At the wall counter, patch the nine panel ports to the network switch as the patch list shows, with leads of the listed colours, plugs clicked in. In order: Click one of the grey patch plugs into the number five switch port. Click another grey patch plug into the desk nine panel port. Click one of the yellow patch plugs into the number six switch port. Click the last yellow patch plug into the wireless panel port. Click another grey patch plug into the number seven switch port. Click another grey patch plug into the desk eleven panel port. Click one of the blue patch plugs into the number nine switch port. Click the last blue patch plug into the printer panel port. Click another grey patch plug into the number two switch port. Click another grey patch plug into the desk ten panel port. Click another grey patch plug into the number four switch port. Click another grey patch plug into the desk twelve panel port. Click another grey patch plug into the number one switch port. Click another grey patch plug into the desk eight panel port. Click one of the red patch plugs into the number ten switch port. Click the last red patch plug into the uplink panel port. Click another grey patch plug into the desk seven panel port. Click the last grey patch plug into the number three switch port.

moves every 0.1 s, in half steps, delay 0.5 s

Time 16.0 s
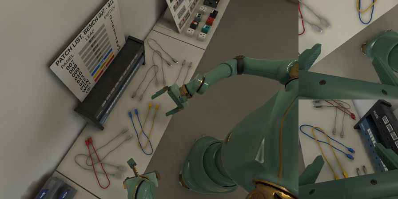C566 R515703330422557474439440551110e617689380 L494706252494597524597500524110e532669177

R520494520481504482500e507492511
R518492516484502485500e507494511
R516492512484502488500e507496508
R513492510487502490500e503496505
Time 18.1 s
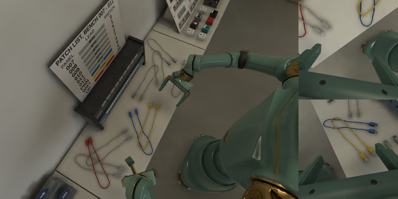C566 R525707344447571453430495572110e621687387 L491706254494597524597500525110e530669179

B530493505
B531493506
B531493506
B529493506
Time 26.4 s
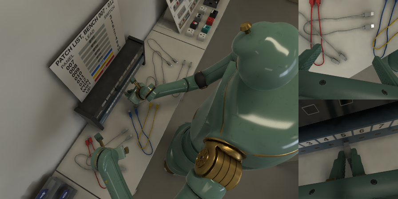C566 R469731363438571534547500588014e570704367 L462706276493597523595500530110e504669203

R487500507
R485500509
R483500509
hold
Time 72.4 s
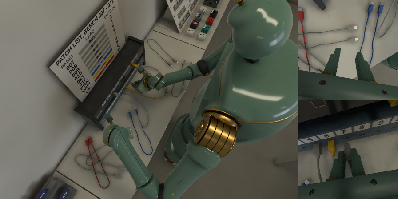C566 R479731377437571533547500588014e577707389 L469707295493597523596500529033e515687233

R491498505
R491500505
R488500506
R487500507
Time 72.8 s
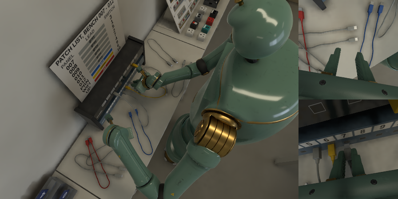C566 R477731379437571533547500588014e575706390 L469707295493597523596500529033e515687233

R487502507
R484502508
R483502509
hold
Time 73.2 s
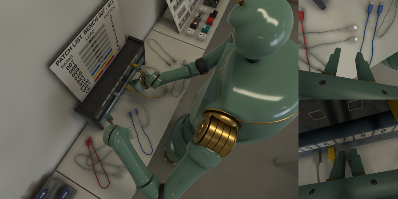C566 R475731380438571533547500588014e574705390 L469707295493597523596500529033e515687233

R496502502e498498509
R500502500e501500508
R504502498
hold
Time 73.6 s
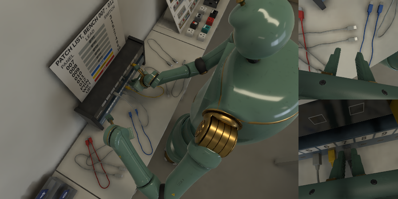C566 R474731381438571533547500588014e572704390 L470707295493597523596500529033e515687233

hold
hold
hold
hold
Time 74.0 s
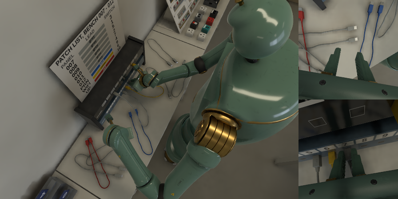C566 R473731381438571533547500588014e572704391 L469707295493597523596500529033e515687233

hold
hold
hold
hold
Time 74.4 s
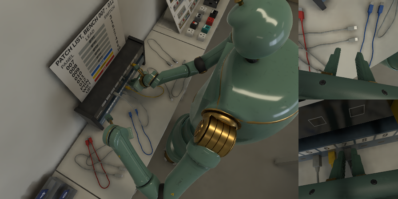C566 R473731381437570533547500588014e572704391 L469707295493597523596500529033e515687233

hold
hold
hold
hold
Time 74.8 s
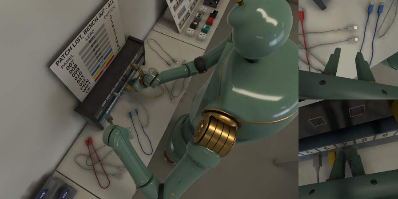C566 R473731381437570533547500588014e572704391 L469707295493597523596500529033e515687233

hold
hold
hold
hold
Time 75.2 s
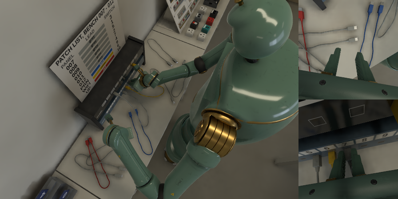C566 R473731381437570533547500588014e572704391 L469707295493597523596500529033e515687233

hold
hold
hold
hold
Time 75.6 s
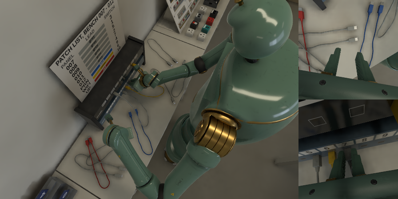C566 R473731381437570533547500588014e572704391 L469707295493597523596500529033e515687233

hold
R500498500500500500500
hold
hold
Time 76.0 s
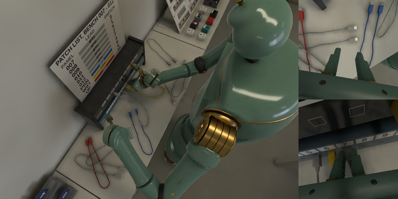C566 R473731381437570533547500588014e572704391 L469707295493597523596500529033e515687233

hold
R500500500500500500511
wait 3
R507496498
R527486488
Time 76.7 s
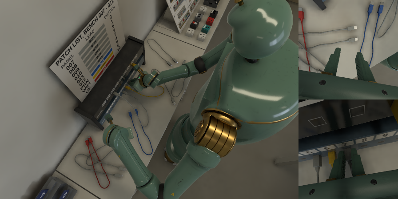C566 R473731381437570533547500588014e572704391 L469707295493597523596500529033e515687233

R550474475
R564464467
R568456465e543518468
R559438470e527510465
R546422477498498499500e504502478
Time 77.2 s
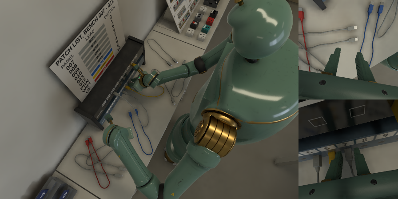C566 R473731381437570533547500588025e572704391 L469707295493597523596500529033e515687233

R527430488498486499500e495498503
R513450500500472500500e497500530
R508474506501464498500e506500551
R509490505500460500500e510500561
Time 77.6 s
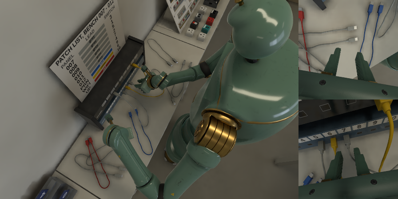C566 R485724374437570533547500589025e581708386 L469707295493597523596500529033e515687233

R510496503500460500500e515498568
R512500504500460500500
R512500504500458500500
R513502503500458500500
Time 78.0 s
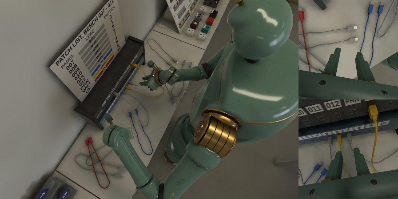C566 R492711371434571526537501593025e582709386 L469707295493597523596500529033e515687233

R514502501500460500500
R516504500500460500500
R518506499498458499500
R520506500498458499500
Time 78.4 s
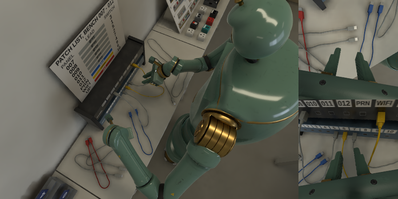C566 R494709372430571507510500600025e584708400 L469707295493597523596500529033e515687233

R520508500497460500500
R520510498499460502500
R522512497500460500500
R524512496500458500500
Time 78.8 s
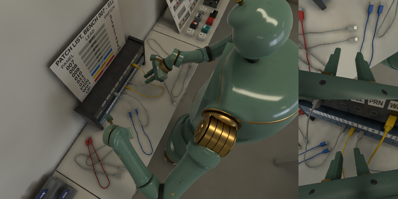C566 R497710373431571487481500598025e588705413 L469707295493597523596500529033e515687233

R527514495498458499500
R527516495498460499500
R528518494500460500500
R529518492500458500500
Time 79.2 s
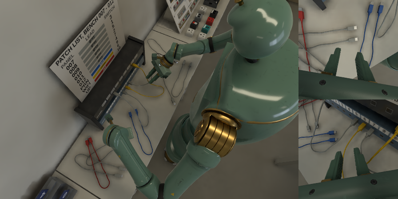C566 R501711372437570467453500588025e591700425 L469707295493597523596500529033e515687233

R532518492500458500500
R532518492500458500500
R532518492500460500500
R533518493500460500500
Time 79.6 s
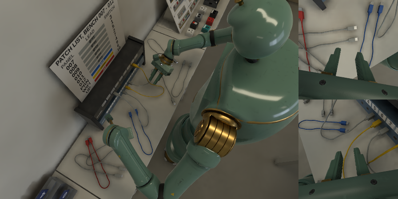C566 R506714371450571450430501571025e593696432 L469707295493597523596500529033e515687233

R535520492500458500500
R537520488500458500500
R537520488500460500500
R539522490500460500500
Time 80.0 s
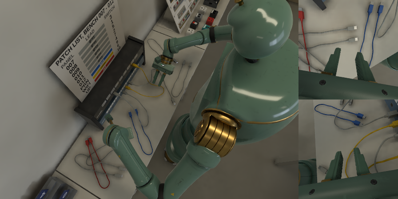C566 R512718370467571437412500547025e593693436 L469707295493597523596500529033e515687233

R540522488500460500500e486504489
R541524487500458500500
R544528486501458498500
R542532485501460498500
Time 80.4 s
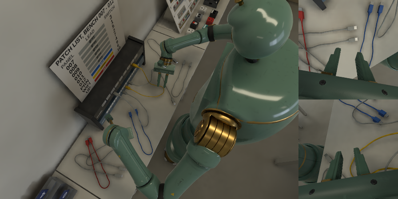C566 R519722368486570430402500520025e591691437 L469707295493597523596500529033e515687233

R535546487500468500500
R527556491500476500500
R518540494500486500500
hold
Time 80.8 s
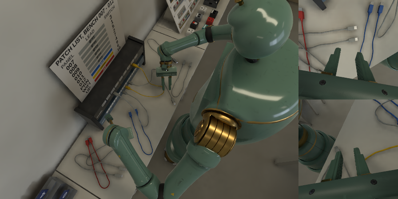C566 R527727365506570429400500491025e588692435 L469707295493597523596500529033e515687233

hold
hold
hold
R504516485
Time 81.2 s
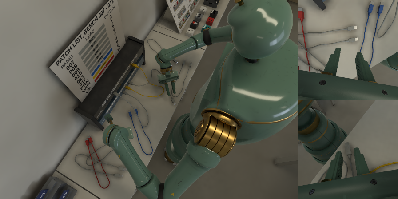C566 R534737363523570433406500467025e585694431 L469707295493597523596500529033e515687233

R508532471
R509538472
R505532484
R503520492
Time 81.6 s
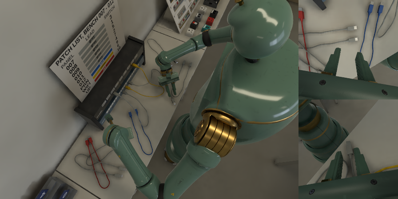C566 R535738362525570433406500465025e585694431 L469707295493597523596500529033e515687233

hold
hold
R500500500500500500475
hold
